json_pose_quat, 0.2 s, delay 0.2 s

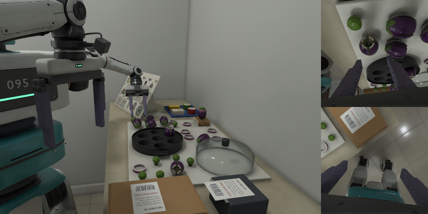R 302 41 257, 0 0 -100, 0 -100 0, 128. L 42 624 90, 43 -45 -78, 73 68 0, 60. Base. Camera 707 -259 455, -49 82 -28, 85 52 2
{"right": {"position": [0.302, 0.041, 0.257], "rotation": [0.000, -1.000, 0.000, 0.000], "gripper": 0.128}, "left": {"position": [0.042, 0.624, 0.090], "rotation": [0.304, 0.376, 0.866, -0.131], "gripper": 0.060}, "base": [0.000, 0.000, 0.000]}

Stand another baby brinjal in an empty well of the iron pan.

{"left": {"position": [0.027, 0.627, 0.089], "rotation": [0.300, 0.378, 0.866, -0.133]}}
